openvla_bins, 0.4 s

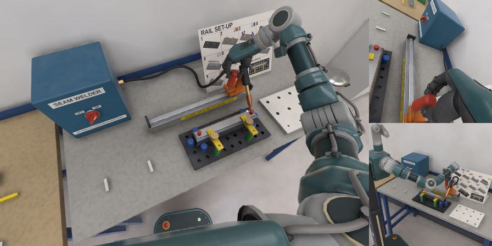R 197 -195 670, 1 51 86, -99 -9 7, 22, tips 15 27 125, 24 62 126, 6 66 126, -10 43 56, -22 42 51. Base. Head -9 59. Camera 700, 0 -51 -86

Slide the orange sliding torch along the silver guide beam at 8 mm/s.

128 128 127 128 128 128 24 127 114 132 130 139 132 129 141 133 128 128 128 128 128 128 128 128 128 128 128
